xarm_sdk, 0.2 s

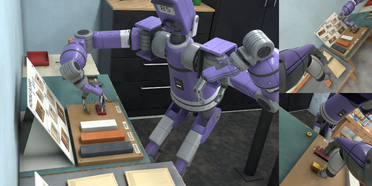R 409 -192 44, -1 1 -100, -87 50 1, 56, tips 15 9 124, 24 80 124, 6 79 124, -10 41 66. L 420 382 341, 0 0 -100, -65 76 0, 30, tips 15 -24 124, 21 -69 126, 4 -69 125, -12 -70 122. Base. Camera 1311 860 834, -67 -58 -45, -69 72 9
right.set_servo_cartesian([409.4, -192.4, 44.0, 179.2, 0.0, -119.7])
right.set_gripper_position(494)
right.move_thumb(14.6, 8.9, 124.1)
right.move_index(24.1, 80.0, 124.5)
right.move_middle(6.4, 79.4, 124.2)
right.move_ring(-9.9, 40.6, 65.9)
left.set_servo_cartesian([419.8, 382.2, 340.9, -179.9, 0.1, -139.6])
left.set_gripper_position(267)
left.move_thumb(14.9, -23.9, 124.3)
left.move_index(20.9, -68.9, 125.6)
left.move_middle(4.1, -69.3, 125.3)
left.move_ring(-12.4, -69.5, 121.7)
base.move(0.0, 0.0, 0.0)

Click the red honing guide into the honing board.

right.set_servo_cartesian([409.4, -193.0, 27.6, 180.0, -0.1, -119.8])
right.set_gripper_position(361)
right.move_thumb(15.2, 14.3, 124.1)
right.move_index(23.8, 79.9, 125.5)
right.move_middle(6.1, 79.9, 125.6)
right.move_ring(-9.9, 40.6, 66.0)
left.set_servo_cartesian([421.2, 381.9, 340.5, -179.9, 0.0, -139.6])
left.set_gripper_position(268)
left.move_thumb(15.0, -23.8, 124.3)
left.move_index(20.9, -69.0, 125.7)
left.move_middle(4.1, -69.3, 125.4)
left.move_ring(-12.4, -69.6, 121.7)
